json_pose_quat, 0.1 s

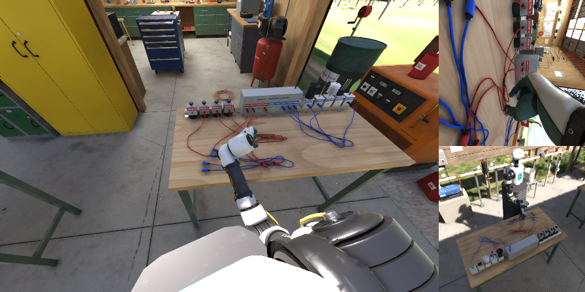R 469 -381 88, -5 -73 -68, 100 -7 1, 10, tips 15 29 124, 15 65 125, 7 44 74, -10 41 66, -21 39 59. Base. Head -22 48. Camera 70 -32 635, 61 -25 -75, -37 -93 0
{"arm": {"position": [0.469, -0.381, 0.088], "rotation": [0.272, 0.673, 0.624, -0.290], "gripper": 0.010, "thumb": [0.015, 0.029, 0.124], "index": [0.015, 0.065, 0.125], "middle": [0.007, 0.044, 0.074], "ring": [-0.010, 0.041, 0.066], "little": [-0.021, 0.039, 0.059]}, "base": [0.000, 0.000, 0.000], "head": [-0.383, 0.838]}

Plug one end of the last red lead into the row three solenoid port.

{"arm": {"position": [0.450, -0.378, 0.083], "rotation": [0.220, 0.764, 0.508, -0.331], "index": [0.015, 0.064, 0.125], "ring": [-0.010, 0.041, 0.065], "little": [-0.022, 0.039, 0.059]}}
